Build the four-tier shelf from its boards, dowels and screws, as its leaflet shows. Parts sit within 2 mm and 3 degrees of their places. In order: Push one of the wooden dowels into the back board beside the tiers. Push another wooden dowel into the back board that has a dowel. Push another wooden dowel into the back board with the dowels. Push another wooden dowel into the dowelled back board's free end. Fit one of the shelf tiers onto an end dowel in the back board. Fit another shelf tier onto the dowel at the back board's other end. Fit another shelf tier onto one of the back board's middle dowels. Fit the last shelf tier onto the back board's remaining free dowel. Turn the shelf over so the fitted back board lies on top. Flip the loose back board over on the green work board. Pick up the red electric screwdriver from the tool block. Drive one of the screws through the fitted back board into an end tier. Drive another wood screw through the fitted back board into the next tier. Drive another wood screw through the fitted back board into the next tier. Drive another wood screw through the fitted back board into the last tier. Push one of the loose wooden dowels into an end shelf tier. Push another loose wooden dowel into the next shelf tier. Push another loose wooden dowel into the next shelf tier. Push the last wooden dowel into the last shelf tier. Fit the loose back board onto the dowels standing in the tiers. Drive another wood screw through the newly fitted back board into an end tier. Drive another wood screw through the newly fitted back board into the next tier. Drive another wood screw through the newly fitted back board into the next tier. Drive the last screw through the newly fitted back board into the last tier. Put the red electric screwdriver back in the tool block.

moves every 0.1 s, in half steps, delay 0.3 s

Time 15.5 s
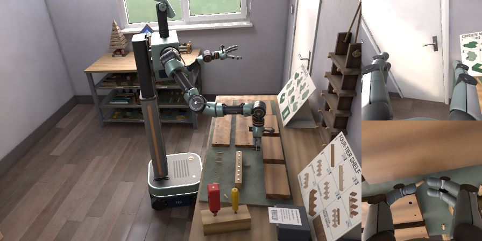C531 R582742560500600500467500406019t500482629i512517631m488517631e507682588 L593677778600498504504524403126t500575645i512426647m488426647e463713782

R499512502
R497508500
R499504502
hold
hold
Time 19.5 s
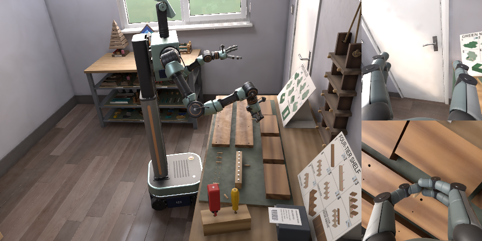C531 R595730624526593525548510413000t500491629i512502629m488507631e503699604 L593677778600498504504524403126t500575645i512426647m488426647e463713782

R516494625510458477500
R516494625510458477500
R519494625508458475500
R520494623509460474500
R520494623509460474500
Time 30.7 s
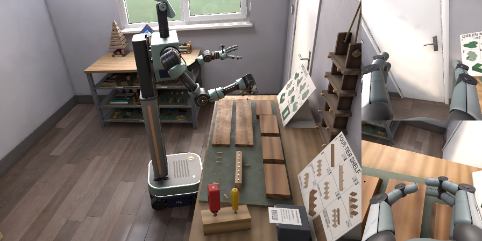C531 R598729702514572568598482500013t500484630i512514631m488515631e513704655 L593677778600498504504524403126t500575645i512426647m488426647e463713782

hold
B499502495
B498507482
R497498500 B495515464
B493521447
B492525438
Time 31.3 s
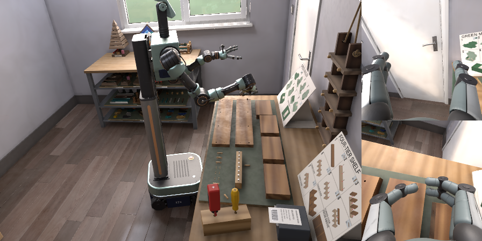C531 R598729699515572567598482498013t500484629i512514631m488515631e511704654 L594677776600498502502524403126t500575645i512426647m488426647e464713783

B493525438
B493523444
B495517457
B497509477
hold
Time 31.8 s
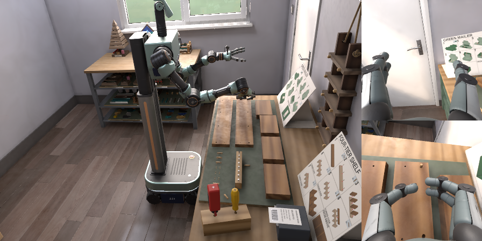C531 R590728682528572563596481478013t500484629i512514631m488515631e497704655 L602677758598498482483524404126t500575645i512426647m488426647e477713790

hold
hold
hold
hold
hold
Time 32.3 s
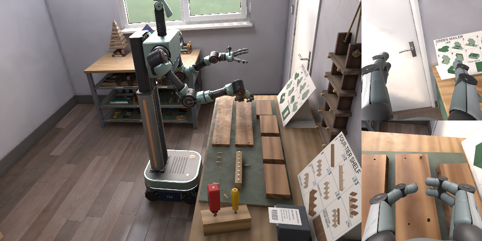C531 R589729678531572562595481474013t500484629i512514631m488515631e494704655 L603677753598498478479524405126t500575645i512426647m488426647e479713791

hold
hold
R488500477497504503500t500499500i500501500m500501499
R477500451495510509500
R463502423492514512500i500501500
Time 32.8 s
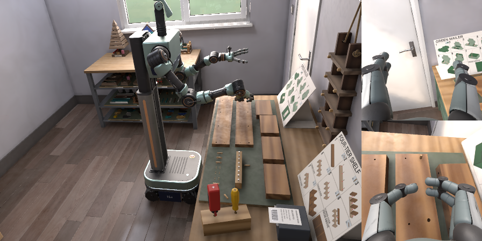C531 R589729678531572562595481474013t500484629i512514631m488515631e494704655 L603677754598498478479524405126t500575645i512426647m488426647e479713791

R456502407490518515500
R450502393488520516500
R447502388487522518500
R448502386487524518500
R448502389487522518500
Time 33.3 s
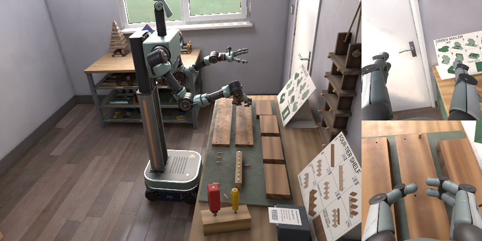C531 R579730658530580552592490463015t500484629i512515631m488516630e487706643 L603677754597498478479524405126t500575645i512426647m488426647e479713791

R446502385486524519500
R447502388486524519500
R448502389486522517500
R449502387486522517500
R447502388486524517500
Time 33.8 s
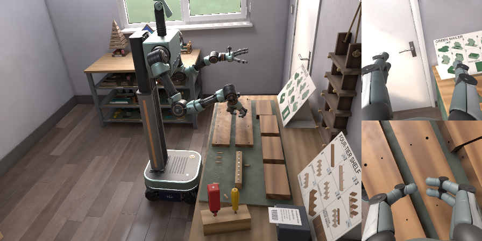C531 R566731628525590536583499445015t500484629i512515631m488516630e477704622 L603677754597498478479524405126t500575645i512426647m488426647e479713791

R445500386486524519500
R447500390486524519500
R447500388484524518500
R448500389486524517500
R447500388486526517500
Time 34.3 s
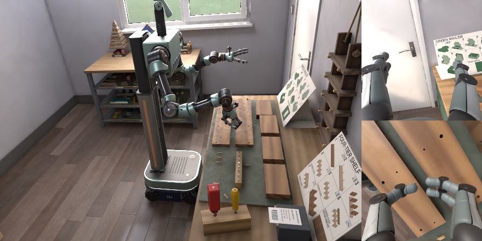C531 R552732599516597520570503428015t500484629i512515631m488516630e468695604 L603677753597498478479524405126t500575645i512426647m488426647e479713791

R448500389485526514500
R447500390485524514500
R452504403487522512500
R462508425488518511500
R475522455
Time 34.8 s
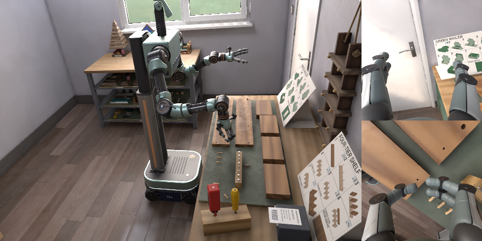C531 R538732569505600506552502414015t500484629i512515631m488516630e461685592 L603677753597498478479524405126t500575645i512426647m488426647e479713791

R489530485
R497524500
hold
hold
hold
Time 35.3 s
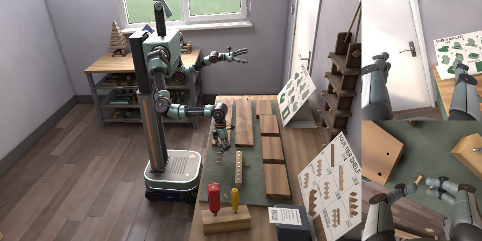C531 R533738558500600501544501410015t500484629i512515631m488516630e460684591 L603677753598498478479524405126t500575645i512426647m488426647e479713791

hold
hold
R497496503
hold
hold
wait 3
